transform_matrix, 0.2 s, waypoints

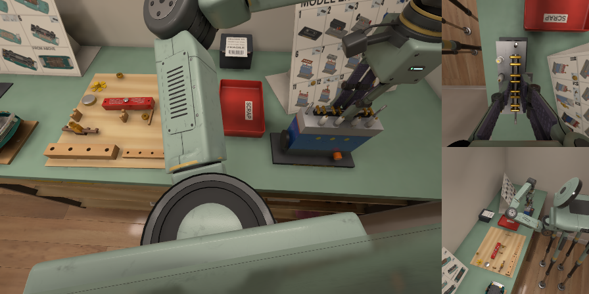R 422 -299 180, 0 0 -100, 98 -19 0, 19. Base. Head -8 61. Camera 220 -9 449, 48 -7 -88, -15 -99 0
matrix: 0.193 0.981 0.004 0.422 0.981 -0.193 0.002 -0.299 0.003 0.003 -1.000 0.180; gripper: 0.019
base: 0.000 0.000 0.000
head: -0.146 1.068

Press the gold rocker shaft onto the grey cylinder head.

matrix: 0.192 0.981 0.001 0.422 0.981 -0.192 0.004 -0.299 0.004 0.000 -1.000 0.168; gripper: 0.000
